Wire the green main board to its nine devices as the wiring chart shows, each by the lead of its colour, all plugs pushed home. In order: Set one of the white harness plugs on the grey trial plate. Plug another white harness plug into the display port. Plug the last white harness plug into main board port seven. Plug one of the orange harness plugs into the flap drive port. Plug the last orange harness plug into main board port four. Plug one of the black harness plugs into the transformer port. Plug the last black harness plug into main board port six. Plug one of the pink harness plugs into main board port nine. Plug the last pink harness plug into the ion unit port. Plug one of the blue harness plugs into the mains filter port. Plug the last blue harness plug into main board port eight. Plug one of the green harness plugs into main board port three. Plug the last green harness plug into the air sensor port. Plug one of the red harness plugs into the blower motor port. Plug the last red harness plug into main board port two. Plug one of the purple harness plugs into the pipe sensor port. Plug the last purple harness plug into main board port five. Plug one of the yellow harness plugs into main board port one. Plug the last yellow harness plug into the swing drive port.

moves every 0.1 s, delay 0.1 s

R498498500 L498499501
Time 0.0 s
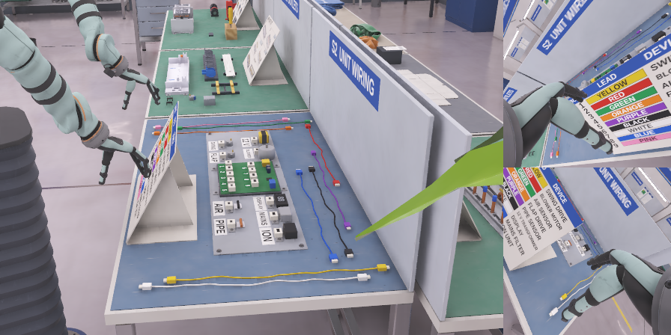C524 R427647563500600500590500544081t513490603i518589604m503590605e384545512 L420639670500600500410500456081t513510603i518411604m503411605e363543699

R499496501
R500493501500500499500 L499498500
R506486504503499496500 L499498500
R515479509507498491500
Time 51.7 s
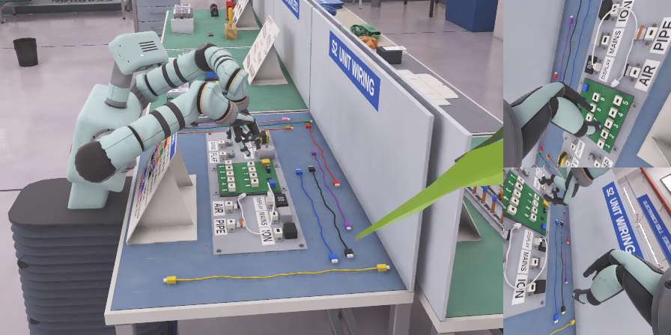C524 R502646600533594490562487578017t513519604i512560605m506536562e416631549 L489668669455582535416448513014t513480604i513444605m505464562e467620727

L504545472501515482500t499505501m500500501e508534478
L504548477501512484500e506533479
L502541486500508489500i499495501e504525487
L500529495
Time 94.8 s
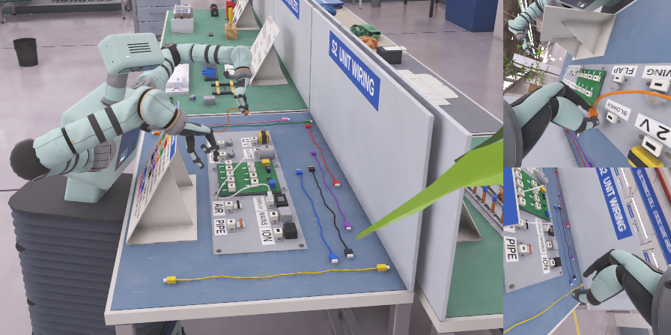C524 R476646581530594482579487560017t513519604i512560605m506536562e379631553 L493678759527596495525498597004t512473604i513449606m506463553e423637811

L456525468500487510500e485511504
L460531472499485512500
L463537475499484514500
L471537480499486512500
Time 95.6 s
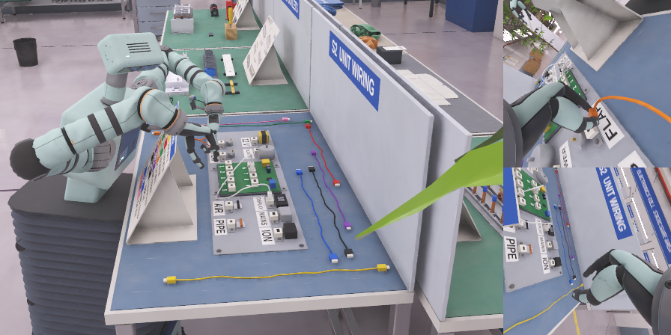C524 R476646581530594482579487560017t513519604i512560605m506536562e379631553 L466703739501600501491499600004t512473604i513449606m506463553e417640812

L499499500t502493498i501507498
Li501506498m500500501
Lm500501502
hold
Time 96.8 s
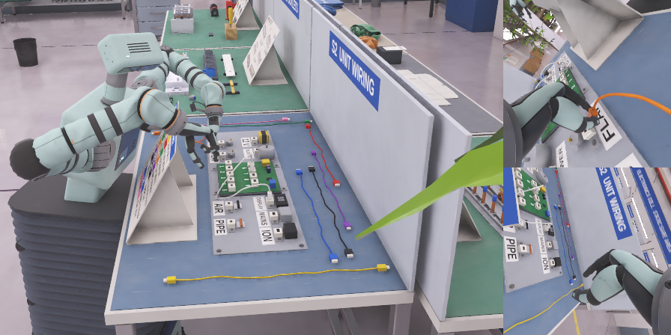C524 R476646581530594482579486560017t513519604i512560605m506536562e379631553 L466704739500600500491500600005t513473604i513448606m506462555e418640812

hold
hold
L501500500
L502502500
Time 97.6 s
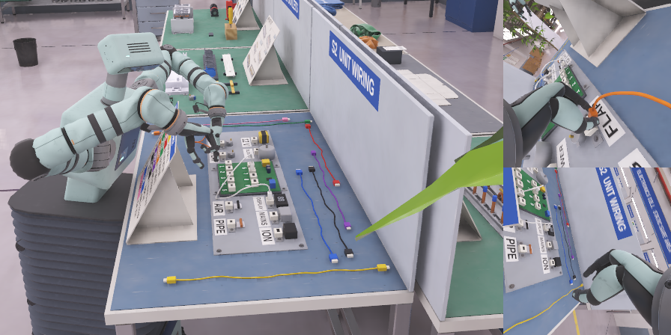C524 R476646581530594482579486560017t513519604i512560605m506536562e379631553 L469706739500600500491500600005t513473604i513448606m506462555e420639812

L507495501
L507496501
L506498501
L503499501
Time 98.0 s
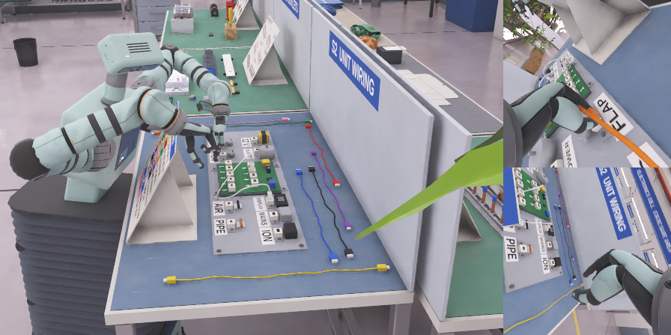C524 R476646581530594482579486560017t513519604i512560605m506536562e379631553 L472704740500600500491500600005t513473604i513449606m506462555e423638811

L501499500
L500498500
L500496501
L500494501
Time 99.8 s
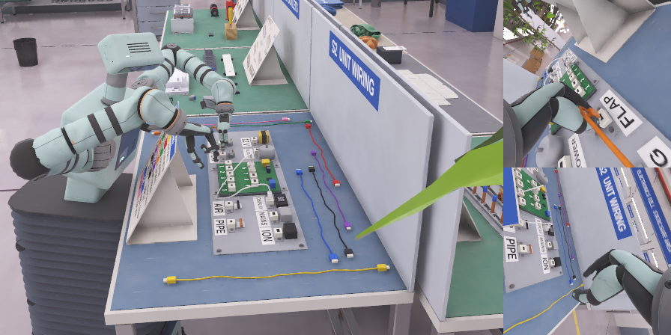C524 R476646581530594482579486560017t513519604i512560605m506536562e379631553 L476702740500600500491500600005t513473604i513449606m506462555e425638811

L499502500
L499502500
hold
L499500501
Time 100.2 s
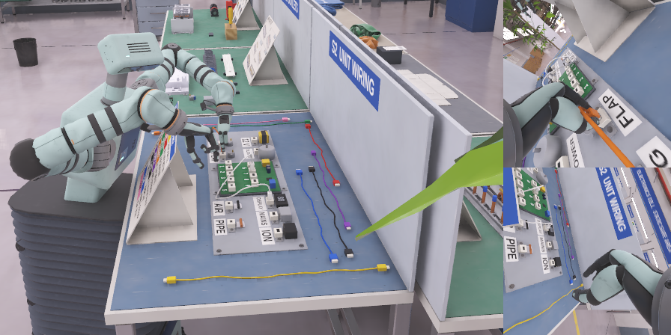C524 R476646581530594482579486560017t513519604i512560605m506536562e379631553 L476704740500600500491500600005t513473604i513449606m506462555e425637810

Li501508498
hold
Lt500492498i501509497
L499500500t501488497i502513496
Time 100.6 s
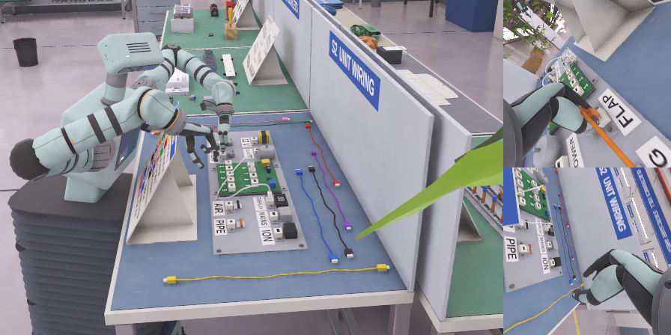C524 R476646581530594482579486560017t513519604i512560605m506536562e379631553 L476704740500600500491500600005t513473604i513449606m506462555e425637810

L498502500t502480493i504521491
L498504501t504469486i506530484m500500499
L498505502500504501500t505466482i508534480
L498505502500508501500m500500498
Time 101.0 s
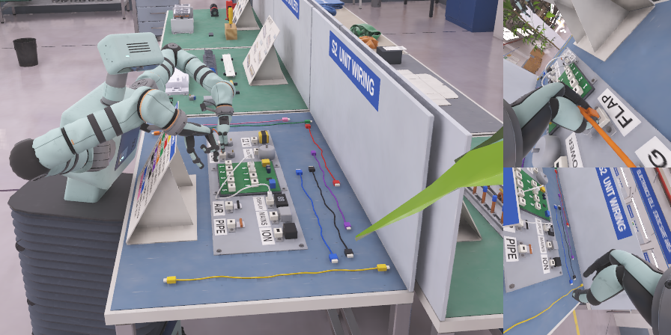C524 R475646581530594482579486560017t513519604i512560605m506536562e379631553 L475704740500600500491500600003t512472604i513450605m506462555e425637810

L498505501500502500500
L497506501500493500500
L498505500500489500500
L500503500500491500500
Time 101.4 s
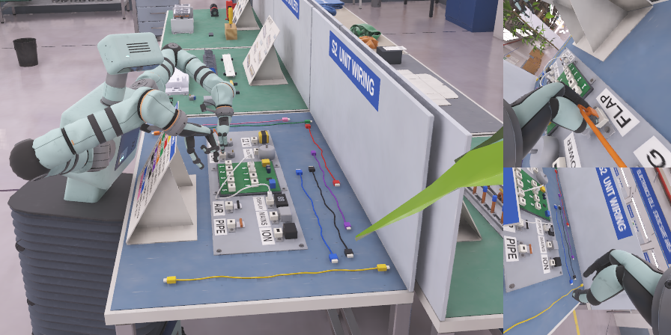C524 R476646581530594482579486560017t513519604i512560605m506536562e379631553 L475705740500600500490500599002t512471604i513449605m506462553e426637810

L501503501500499500500
L501503501500506500500
L499503501500507500500
L498504502500505500500
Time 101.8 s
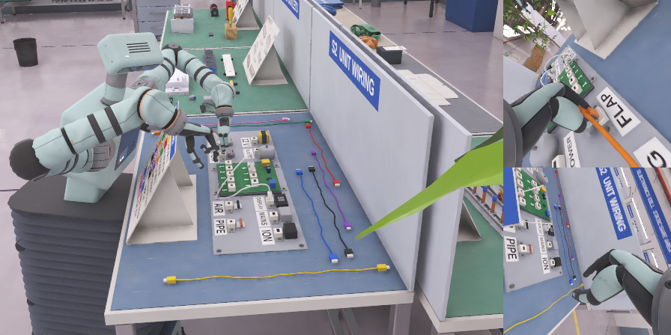C524 R475646581530594482579486560017t513519604i512560605m506536562e379631553 L476706740500600500490500600002t513471604i513449606m506462553e426637810

L497504501500501500500
L497504501500498501500
L498504501
L499505501
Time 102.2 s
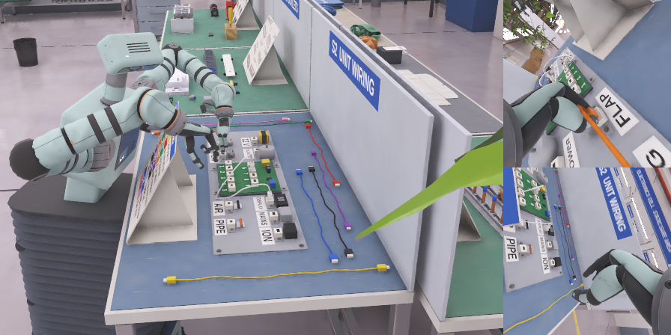C524 R475646581530594482579486560017t513519604i512560605m506536562e379631553 L475706740500600500491500600002t512471604i513449606m506462553e426637810

L499505501500500500500
hold
hold
L499499501t505468483m500500499
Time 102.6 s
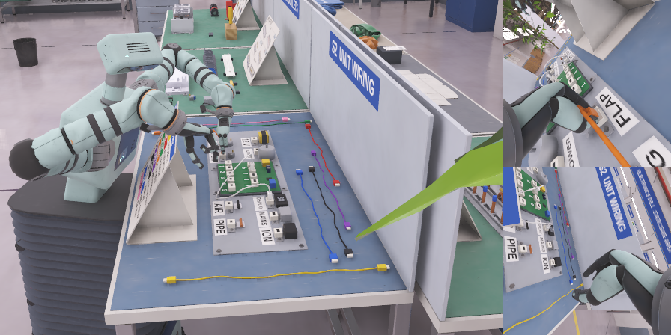C524 R475646581530594482579486560017t513519604i512560605m506536562e379631553 L475706740500600500491500600002t512471604i513449605m506462553e426637810

Lt503476489i505526487m500500501
L499500500t501495498i501507497m500501504
L499496500t501508500i500493499m499500506
L500484501t501510501i500491500m500501505
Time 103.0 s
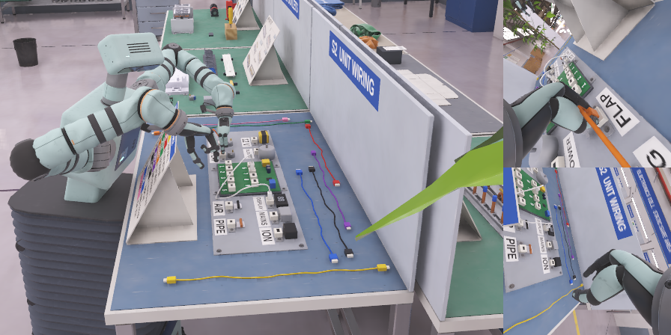C524 R476646581530594482579486560017t513519604i512560605m506536562e379631553 L475706740500600500491500600004t512472604i513449605m506463555e426637810

L503468501499499500500t501510500i500490500m500500502
L507453502497498502500t500506500i500495500m500500502
L510443503493496504500t500502500m500500504
L517445505486492507500i500501500
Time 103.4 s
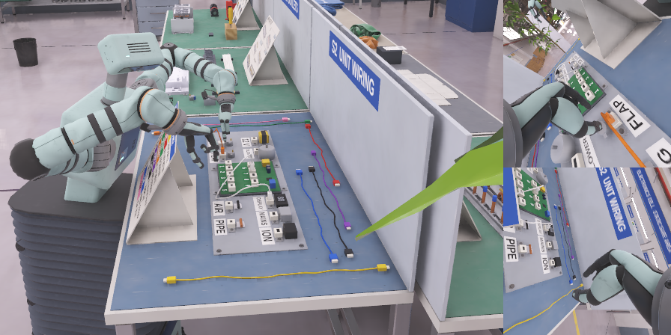C524 R475646581530594482579486560017t513519604i512560605m506536562e379631553 L478690740498600497489503599018t513482604i513439605m505463559e423637811

L523452508480489508500m500500502
L530460514477488501500t500499500
L532469521479488492500e492508503
L525478524487493487500
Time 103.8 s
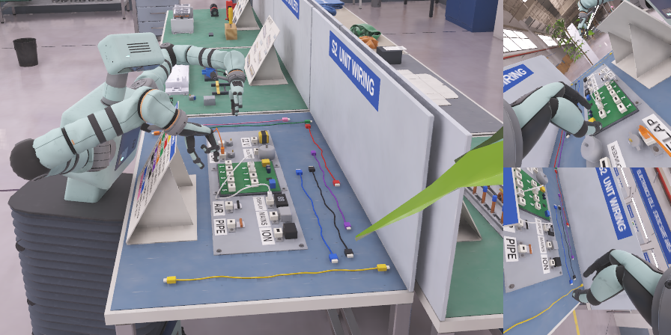C524 R476646581530594482579486560017t513519604i512560605m506536562e379631553 L489671744497595468473530591017t513481604i513440605m506463562e421637811

L516484522496498486500
L507491513500500490500
L501496504500500496500
hold
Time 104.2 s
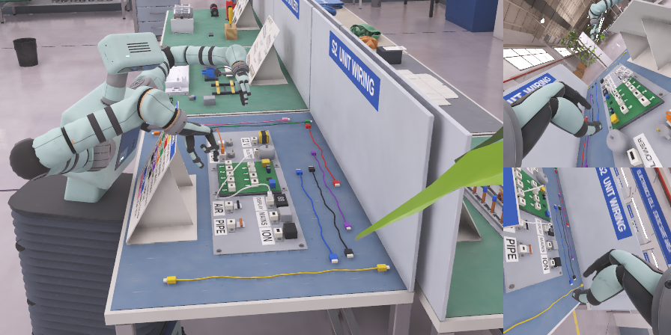C524 R475646581530594482579486560017t513519604i512560605m506536562e379631553 L495665751513591461476541588017t513481604i513440605m505463562e418640812

hold
L499499500 B500499501
B501493505
B503481512
B505468521
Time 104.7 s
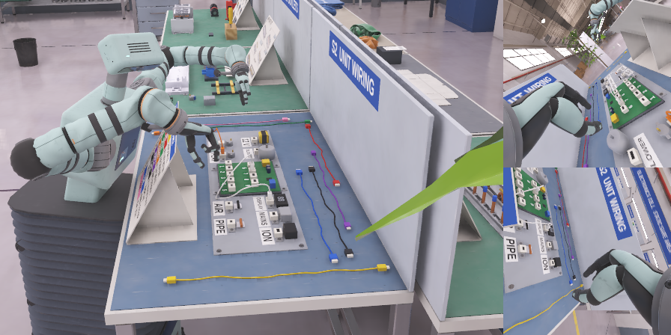C524 R476645582530594482579487560017t513519604i512560605m506536562e380631552 L495665752513591461475541588017t513481604i513440605m505463562e417640811

B507457529
B509448535
B510442539
B511440540
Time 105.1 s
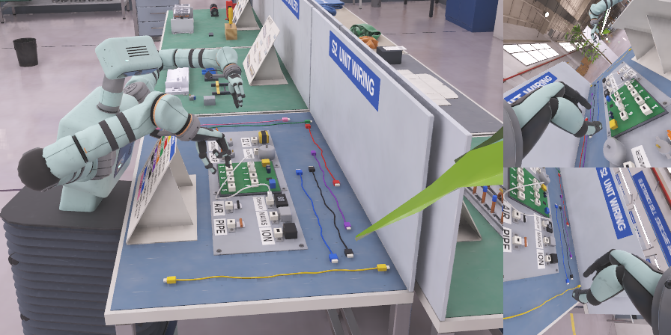C524 R483646573531594484575487565017t513519604i512560605m506536562e391631535 L490665745516591462469541586017t513481604i513440605m505463562e407640797

B511441539
B509446536
B508454531
B506464524
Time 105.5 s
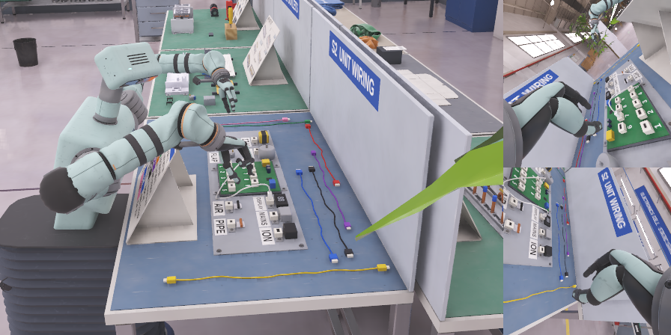C524 R499646560533594489565486575017t513519604i512560605m506536562e410631513 L483665730521591465458541581017t513481604i513440605m505463562e394640774

B504475516
B501489508
hold
hold
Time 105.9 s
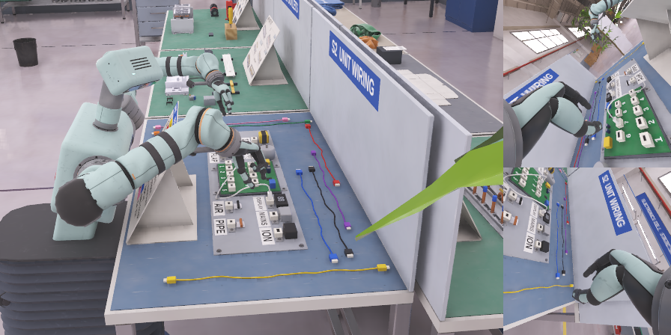C524 R505646555533594490561486578017t513519604i512560605m506536562e419631504 L481665724522591466454541579017t513481604i513440605m505463562e389640764

hold
hold
hold
hold
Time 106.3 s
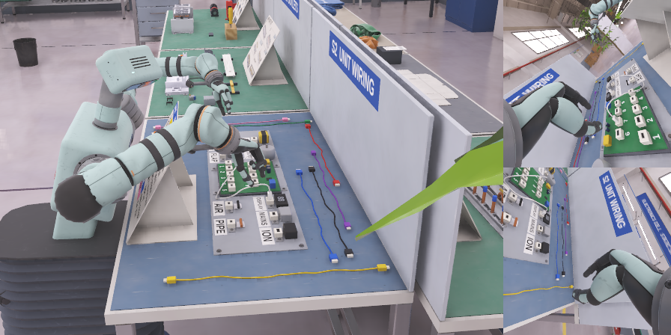C524 R505646556533594490561487578017t513519604i512560605m506536562e419631504 L480665726523591465454541579017t513481604i513440605m505463562e389640764

hold
hold
L498500503504505497500
L497501506509511494500
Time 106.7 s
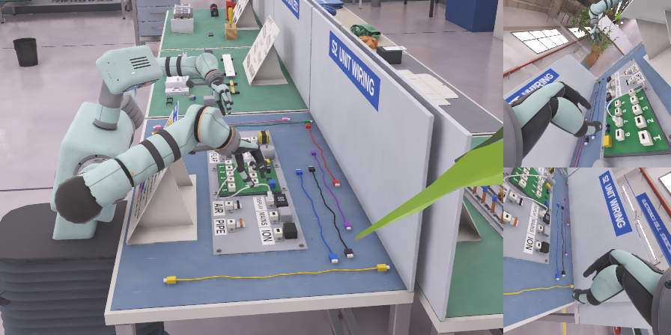C524 R505646556533594490561486578017t513519604i512560605m506536562e419631504 L480665726523591466454541579017t513481604i513440605m505463562e389640764

L496502511514515490500
L494503514517519488500
L493503517518521487500
L492503518518522487500
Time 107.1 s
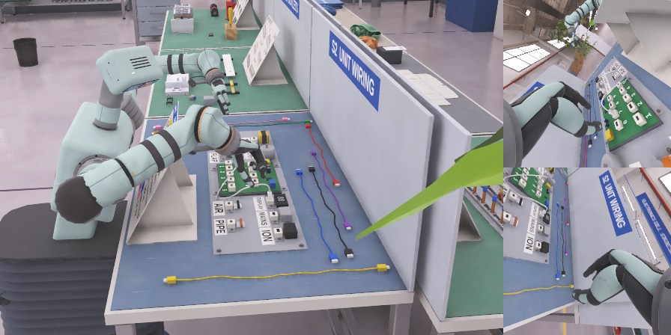C524 R505646556533594490561486578017t513519604i512560605m506536562e419631504 L479667730529593478478529593017t513481604i513440605m505463562e391639764

L491503519517522488500
L490503520517522488500
L489503521518522488500
L488502522518522488500
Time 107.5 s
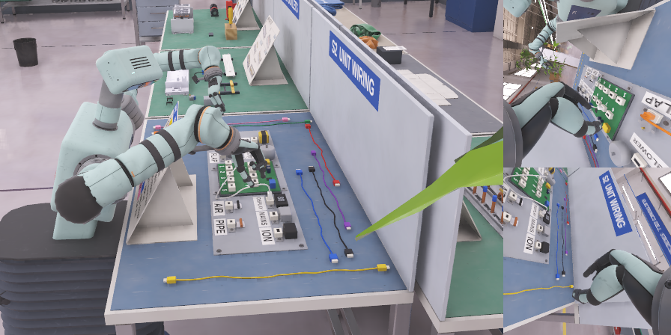C524 R505646556533594490561486578017t513519604i512560605m506536562e419631504 L476669739542590490514505599017t513481604i513440605m505463562e391638764

L487502522517523489500
L486502522517524491500e497503500
L485502522518524492500
L485502522517525493500
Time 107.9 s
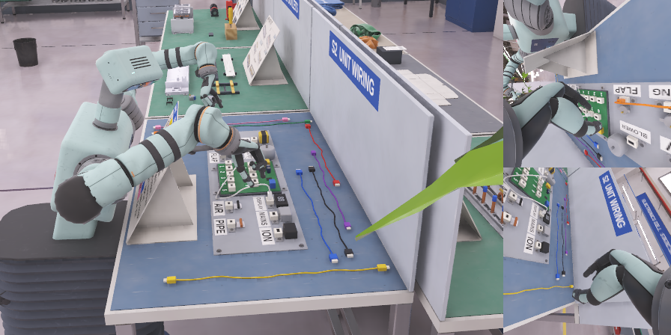C524 R505646556533594490561486578017t513519604i512560605m506536562e419631504 L471670749555584495545475586017t513481604i513440605m505463562e389639764

L484502522516525494500
L483503522516525495500
L483503521516526497500
L482503521515526499500
